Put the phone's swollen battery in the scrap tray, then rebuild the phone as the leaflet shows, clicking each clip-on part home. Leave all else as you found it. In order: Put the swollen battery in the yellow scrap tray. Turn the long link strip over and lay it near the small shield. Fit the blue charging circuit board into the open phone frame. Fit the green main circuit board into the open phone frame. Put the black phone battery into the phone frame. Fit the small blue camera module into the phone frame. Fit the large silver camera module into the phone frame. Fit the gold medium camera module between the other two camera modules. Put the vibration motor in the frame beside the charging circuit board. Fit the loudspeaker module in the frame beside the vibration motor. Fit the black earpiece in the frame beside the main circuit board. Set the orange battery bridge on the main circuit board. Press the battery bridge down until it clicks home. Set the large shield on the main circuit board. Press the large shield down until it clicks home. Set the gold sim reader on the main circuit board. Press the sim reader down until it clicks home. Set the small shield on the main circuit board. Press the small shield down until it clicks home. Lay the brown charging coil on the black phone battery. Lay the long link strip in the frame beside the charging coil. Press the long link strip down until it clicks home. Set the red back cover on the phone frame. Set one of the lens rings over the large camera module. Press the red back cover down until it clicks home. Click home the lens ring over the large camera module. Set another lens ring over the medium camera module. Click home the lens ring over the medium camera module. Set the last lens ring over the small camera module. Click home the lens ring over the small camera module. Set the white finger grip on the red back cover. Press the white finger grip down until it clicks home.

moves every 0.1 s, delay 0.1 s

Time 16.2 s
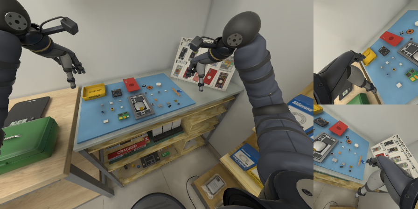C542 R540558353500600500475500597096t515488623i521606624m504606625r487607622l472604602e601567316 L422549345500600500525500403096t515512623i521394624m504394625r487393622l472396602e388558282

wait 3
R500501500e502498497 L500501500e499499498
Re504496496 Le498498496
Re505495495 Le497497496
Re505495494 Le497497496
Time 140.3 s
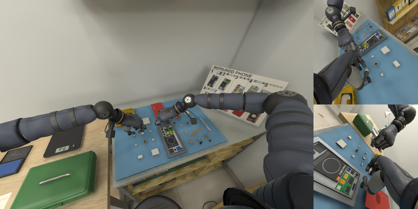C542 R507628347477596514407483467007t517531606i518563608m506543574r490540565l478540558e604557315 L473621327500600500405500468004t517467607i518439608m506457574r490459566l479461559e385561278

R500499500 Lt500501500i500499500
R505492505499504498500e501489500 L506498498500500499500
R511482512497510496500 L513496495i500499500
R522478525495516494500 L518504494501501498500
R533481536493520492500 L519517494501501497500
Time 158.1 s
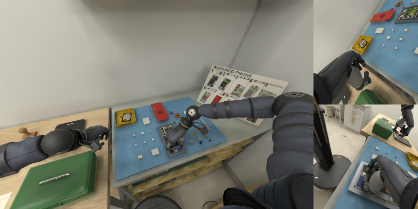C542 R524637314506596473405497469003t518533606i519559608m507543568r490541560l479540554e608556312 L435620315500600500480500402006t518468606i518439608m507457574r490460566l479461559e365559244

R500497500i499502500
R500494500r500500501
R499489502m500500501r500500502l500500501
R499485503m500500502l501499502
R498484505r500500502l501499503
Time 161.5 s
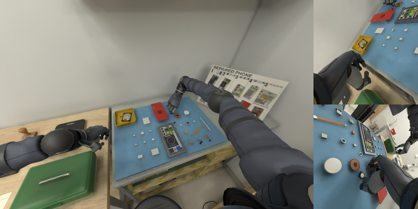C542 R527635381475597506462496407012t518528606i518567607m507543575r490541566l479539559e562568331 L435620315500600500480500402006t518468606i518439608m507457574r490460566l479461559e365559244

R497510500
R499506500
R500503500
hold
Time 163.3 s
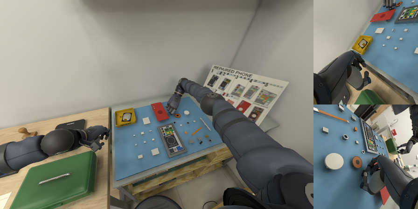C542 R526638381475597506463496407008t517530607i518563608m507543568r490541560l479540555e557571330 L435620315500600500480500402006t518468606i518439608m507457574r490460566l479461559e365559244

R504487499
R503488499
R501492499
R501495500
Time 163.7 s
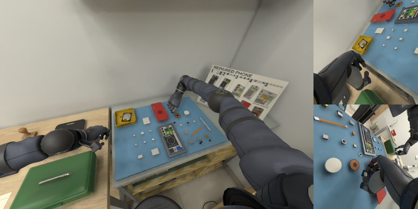C542 R528632381475597506463496407008t517530607i518563608m507543567r490541559l479541554e563567330 L435620315500600500480500402006t518468606i518439608m507457574r490460566l479461559e365559244

hold
hold
hold
R498497489499504499500
R497493479498507498500e542485493
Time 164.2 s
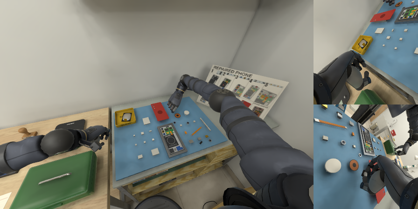C542 R528632381475597506463496407008t517530607i518563608m507543567r490541559l479541554e564566330 L435620315500600500480500402006t518468606i518439608m507457574r490460566l479461559e365559244

R498491470497510497500
R496493460496513496500
R493495453495516496500
R492495446494519496500e546488479
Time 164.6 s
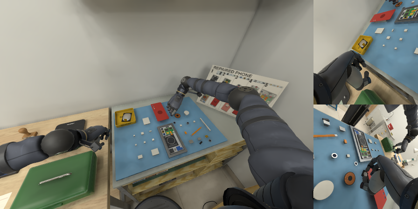C542 R526629369481598506450495414008t517530607i518563608m507543566r490541559l479541554e583561326 L435621315500600500480500402006t518468606i518439608m507457574r490460566l479461559e365559244

R492497439493521496500e544488476
R492499434492522496500e539491475
R491500433491522497500e536494474
R492502436491521498500e530495476
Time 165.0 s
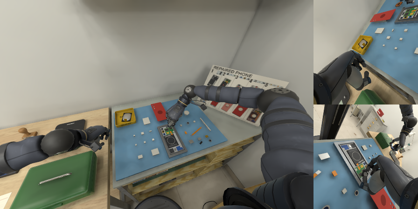C542 R523629344489599501426492433008t517530607i518563608m507543566r490541559l479541554e602556317 L435621315500600500480500402006t518468606i518439608m507457574r490460566l479461559e365559244

R493505442491520498500
R494506453493517499500
R495508464495512500500
R497506477496508500500
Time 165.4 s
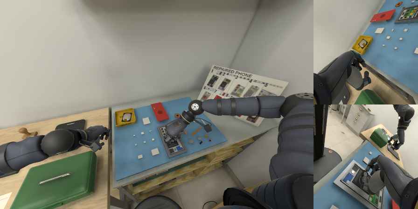C542 R520630319491599493410489458008t517530607i518563608m507543566r490541559l479541554e612555308 L435621315500600500480500402006t518468606i518439608m507457574r490460566l479461559e365559244

R499504488497505500500
R500503495
hold
R500500499
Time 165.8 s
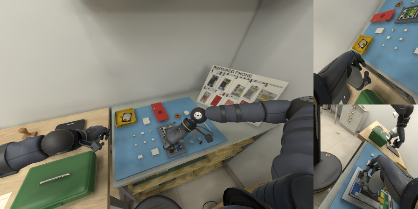C542 R519632312490599490407487466008t517530607i518563608m507543566r490541559l479541554e614556306 L435621315500600500480500402006t518468606i518439608m507457574r490460566l479461559e365559244

hold
hold
R499503500
R499508499501498501500
R499510498
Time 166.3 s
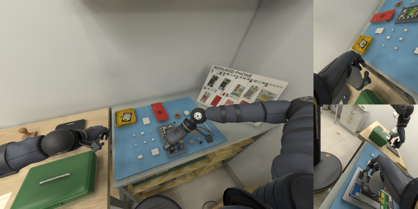C542 R519633312490599490407487466008t517530607i518563608m507543566r490541559l479541554e614556306 L435621315500600500480500402006t518468606i518439608m507457574r490460566l479461559e365559244

R500508499
R500506500
hold
R500502501
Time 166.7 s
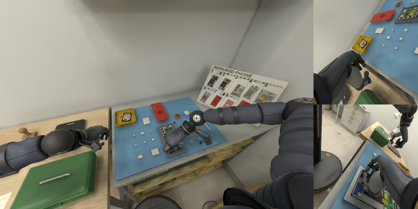C542 R519636312490599490408487464008t517530607i518563608m507543566r490541559l479541554e613558307 L435621315500600500480500402006t518468606i518439608m507457574r490460566l479461559e365559244

hold
R501500501
R501500502i501496498m500501500
Rt500501500i500498499
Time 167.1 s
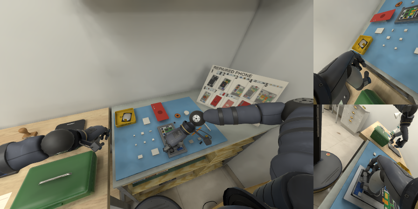C542 R519637312490599490408487464008t518530607i518563608m507543566r490541559l479541554e613558307 L435621315500600500480500402006t518468606i518439608m507457574r490460566l479461559e365559244

Rt500499500i500501500m500499500
Rt500498500i500502500m500499500
Rt500497500i500503500
Rt500498500
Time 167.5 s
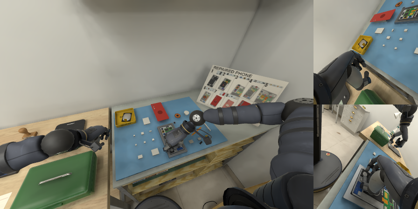C542 R519637313490599490408487464008t518530607i518563608m507543567r490541559l479541554e613558307 L435621315500600500480500402006t518468606i518439608m507457574r490460566l479461559e365559244

hold
R500498500
R500496500e499496501
R500491501m500500502r500500502l500500502e500494500
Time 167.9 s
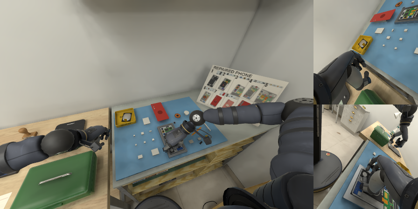C542 R519636313490599490408487464012t518528606i518566608m507543566r490541559l479541554e613558307 L435621315500600500480500402006t518468606i518439608m507457574r490460566l479461559e365559244

R499486502t500501500m500500505r500499504e501494499
R499484504m500500506r500499505l500500503e501494499
R498485505m500501505r500499504
R498489505l500500502
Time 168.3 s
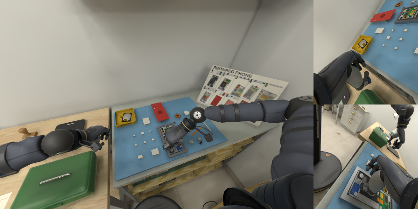C542 R519631314490599491408487464011t518528606i518566608m507543571r490540563l478541556e613555307 L435621315500600500480500402006t518468606i518439608m507457574r490460566l479461559e365559244

R499494504r500500502
R499497502m499500501
Rl500499501
hold
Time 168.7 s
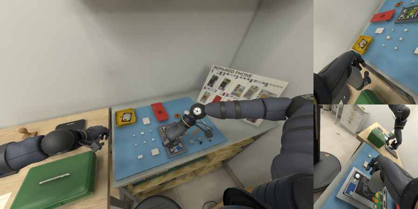C542 R518628315490599490408487464011t518529606i518566608m507544574r490540566l478541558e613554307 L435621315500600500480500402006t518468606i518439608m507457574r490460566l479461559e365559244

hold
R500499499501492499500t499495500i499505499l501499501
R499498498501484498500t499493500i499507499
R497498497502477498500i499506500
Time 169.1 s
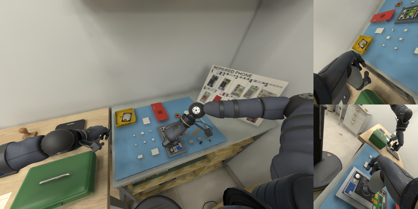C542 R518628315491599491409488460012t518528606i518567608m506544574r490540566l478540559e612554308 L435621315500600500480500402006t518468606i518439608m507457574r490460566l479461559e365559244

R497499495503471498500e477497521
R497499494503468498500e473497522
R497500494503468498500e473497521
R497502494504469499500e471500519
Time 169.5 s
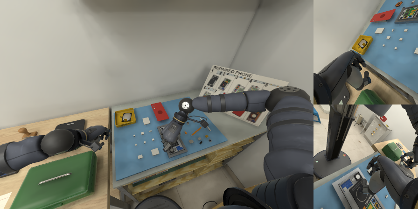C542 R517627313497600492432492427021t517522606i517573608m506544574r490540566l479539559e603554316 L435620315500600500480500402006t518468606i518439608m507457574r490460566l479461559e365559244

R497503494504469499500e473500517
R498504495503471500500e474499515
R498504496503474500500
R499503498503480500500
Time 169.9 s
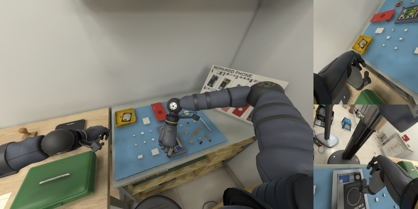C542 R516628311500600497476497403021t517522606i517573608m506544574r490540566l479539559e591553323 L435621315500600500480500402006t518468606i518439608m507457574r490460566l479461559e365559244

R500503499502485500500
R501502499501491500500
R500501500500495500500
R500500500500498500500
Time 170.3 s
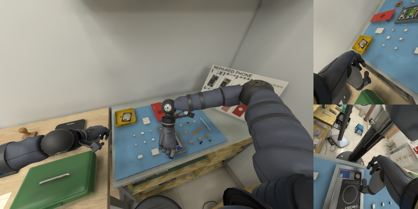C542 R516629310500600500496500400021t517522606i517573608m506544574r490540566l479539559e586554326 L435620315500600500480500402006t518468606i518439608m507457574r490460566l479461559e365559244

hold
hold
R506501500500490500500
R511502500500480500500e493498503
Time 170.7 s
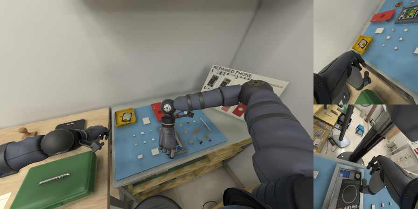C542 R516629310500600500497500400021t517522606i517573608m506544574r490540566l479539559e585554326 L435620315500600500480500402006t518468606i518439608m507457574r490460566l479461559e365559244

R509507500500477500500e487499505
R505513500500479500500
R502514500500487500500
R501512500
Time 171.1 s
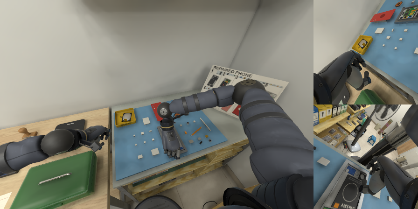C542 R520633310500600500530500405021t517522606i517573608m506544574r490540566l479539559e581554328 L435621315500600500480500402006t518468606i518439608m507457574r490460566l479461559e365559244

R501509500
R501507500
R500504499
hold
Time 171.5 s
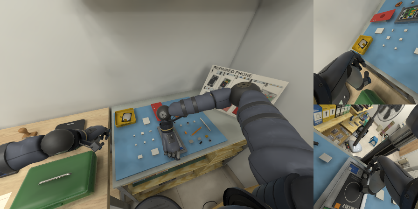C542 R520637311500600500531500405021t517522606i517573608m506544574r490540566l479539559e579557328 L435620315500600500480500402006t518468606i518439608m507457574r490460566l479461559e365559244

R500501498
R501501497t499499501
R502501496
R502501496
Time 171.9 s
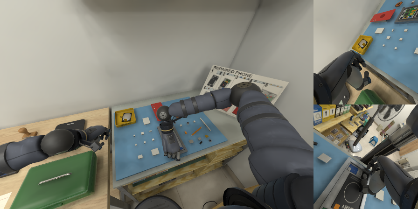C542 R520637310500600500531501405021t517522606i517573608m506544574r490540566l479539559e580557328 L435621315500600500480500402006t518468606i518439608m507457574r490460566l479461559e365559244

hold
hold
R500500500
R500499501
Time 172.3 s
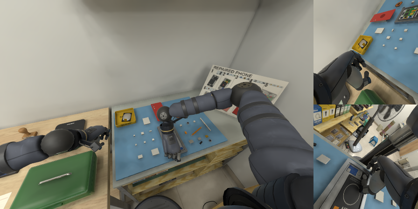C542 R520637309500600500531501405022t516521606i517573608m506544574r490540566l479539559e580557328 L435621315500600500480500402006t518468606i518439608m507457574r490460566l479461559e365559244

R500497501
R499494500
R498488499
R497484499
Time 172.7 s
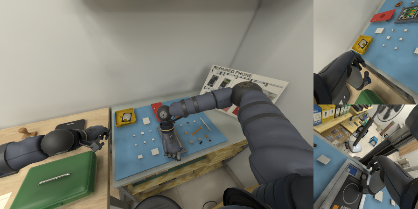C542 R520636309500600500531500405022t516521607i517573608m506544574r490540566l479539559e580556328 L435620315500600500480500402006t518468606i518439608m507457574r490460566l479461559e365559244

R495485498e497488502
R494487498e495490502
R495491498
R497495499
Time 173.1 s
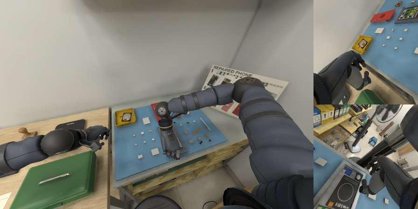C542 R518629309500600500531500405022t516521607i517573608m506544574r490540566l479539559e579553328 L435620315500600500480500402006t518468606i518439608m507457574r490460566l479461559e365559244

hold
hold
hold
R503498501500507500500t501505500i501495500
R506497502500515500500
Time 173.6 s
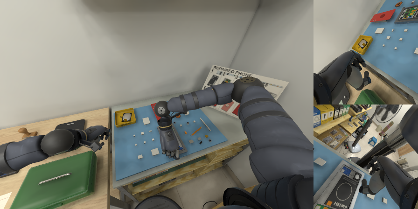C542 R518628308500600500531500405022t516521607i517573608m506544574r490540566l479539559e579552328 L435620315500600500480500402006t518468606i518439608m507457574r490460566l479461559e365559244

R509497503500523500500i501495500
R512498503500529500500i500496500
R512498503500531500500t500501500e537499482
R512498504499531500500t500502500e536497480
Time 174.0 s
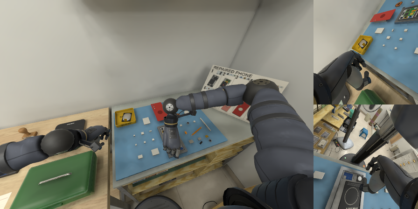C542 R521627310500600500499500400014t517526607i518567608m506544574r490540566l479539559e590553324 L435621315500600500480500402006t518468606i518439608m507457574r490460566l479461559e365559244

R512498504499532501500t500499499i500498499e536498478
R512499504500532500500t500502499i500496499m501500498r500500498l500500499e535498473
R512499504500531500500t500500499i500499499m501500500r499500500l500500501e534501473
R512499504500531501500t500503499i500498499m500500499r500500498l500500499e532502470
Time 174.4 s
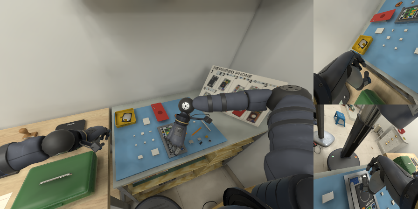C542 R526627311500600500453500412012t517527606i518565607m506543573r490540566l479539559e605552314 L435621315500600500480500402006t518468606i518439608m507457574r490460566l479461559e365559244

R513499504500532501500t501501500i500502500m500500502r500500501l500500501e530501468
R513499503500532500500e528499467
R512500503500531500500t500500501m500500501
R512500504500531500500
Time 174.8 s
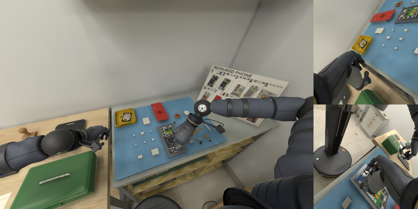C542 R532626313499600499418499443010t518529606i518565607m506543574r490540566l479539559e618552301 L435621315500600500480500402006t518468606i518439608m507457574r490460566l479461559e365559244

R512500504500531501500
R512500504500531501500
R512500503500532500500
R512500503500532500500
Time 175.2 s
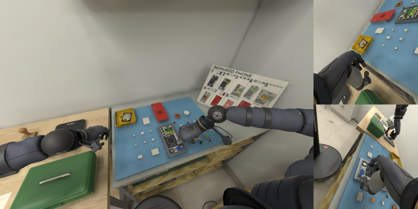C542 R536626315498600500402498480010t517529607i518565607m506543574r490540566l478539560e627553287 L435621315500600500480500402006t518468606i518439608m507457574r490460566l479461559e365559244

R512500504500531500500
R513501505500531500500
R514501511501532500500
R516501517501532501500
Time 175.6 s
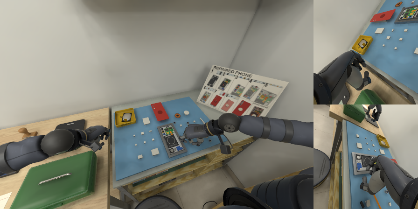C542 R541626317498600500404498527010t517529607i518565607m506543574r490540566l478539560e633555274 L435621315500600500480500402006t518468606i518439608m507457574r490460566l479461559e365559244

R517501521500532501500
R518501524500532500500
R517501524500532500500
R516501522501532500500
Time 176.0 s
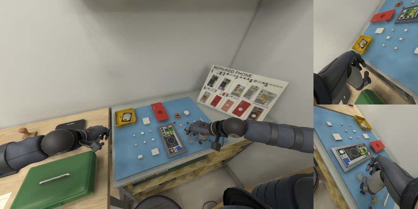C542 R549627325498600502431497572010t517529607i518565607m506543574r490540566l478539560e634555269 L435621315500600500480500402006t518468606i518439608m507457574r490460566l479461559e365559244

R514502520501532499500
R512502517500532499500
R509502514500532500500
R507503511501532500500e489497533
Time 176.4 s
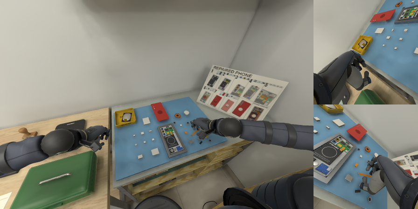C542 R556628334499600503472497596010t517529607i518565607m506543574r490540566l478539560e632555275 L435621315500600500480500402006t518468606i518439608m507457574r490460566l479461559e365559244

R506503507501532499500e485496537
R505503499500532499500e483497536
R506504474500532499500
R505503468500522499500
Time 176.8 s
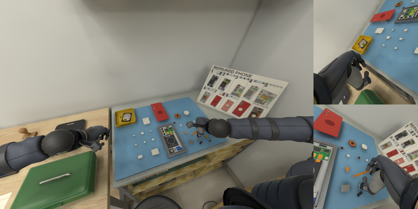C542 R558629337500600504519496598010t517529607i518565607m506543574r490540566l478539560e627554288 L435621315500600500480500402006t518468606i518439608m507457574r490460566l479461559e365559244

R502502482500509499500
R501501495499502499500
hold
hold
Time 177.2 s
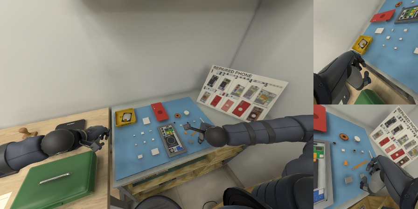C542 R560630329501600504538496592010t517529607i518565607m506543574r490540566l478539560e625555292 L435621315500600500480500402006t518468606i518439608m507457574r490460566l479461559e365559244

R501502497500508500500
R503503494500516500500
R505504492499521499500
R505505492499522499500
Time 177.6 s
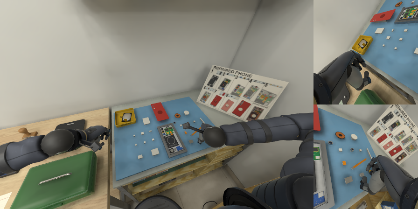C542 R560630328501600504546496589010t517529607i518565607m506543574r490540566l478539560e623556295 L435621315500600500480500402006t518468606i518439608m507457574r490460566l479461559e365559244

R504504493500519499500e488501518
R504503494500513500500
R503502496500507500500
hold
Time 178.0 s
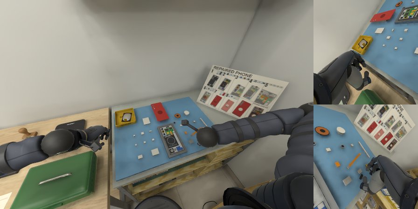C542 R562632324503600503569496572010t517529607i518565607m506543574r490540566l478539560e618557301 L435621315500600500480500402006t518468606i518439608m507457574r490460566l479461559e365559244

R500500499
hold
hold
R501507500500499500500
R501514500
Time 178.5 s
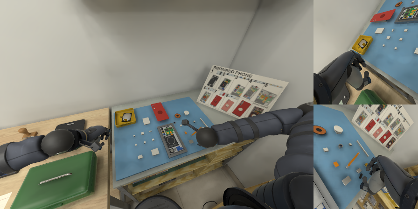C542 R563632324503600503572496569010t517529607i518565607m506543574r490540566l478539560e618557302 L435621315500600500480500402006t518468606i518439608m507457574r490460566l479461559e365559244

R501517500
R500514500
R500510500
R500506500
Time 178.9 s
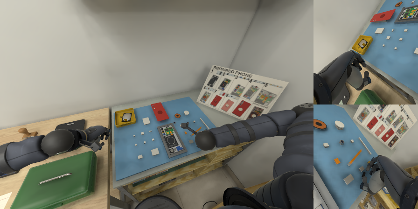C542 R563639324503600503571496570010t517529607i518565607m506543574r490540566l478539560e617560303 L435621315500600500480500402006t518468606i518439608m507457574r490460566l479461559e365559244

R500503500
hold
hold
Rt500504500i500497501
Rt500505500i500496501
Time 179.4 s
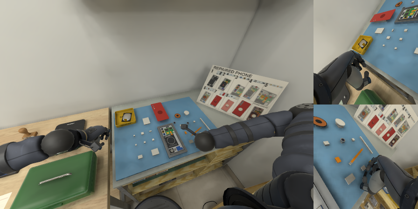C542 R563640324503600503571496570010t517529607i518565607m506543574r490540566l478539560e616560303 L435621315500600500480500402006t518468606i518439608m507457574r490460566l479461559e365559244

Ri500495500
Rt500501500i500499500
Rt501500498i501497498m500500499r500500499l500500499
Rt501501498m500500497r500500497l501500497
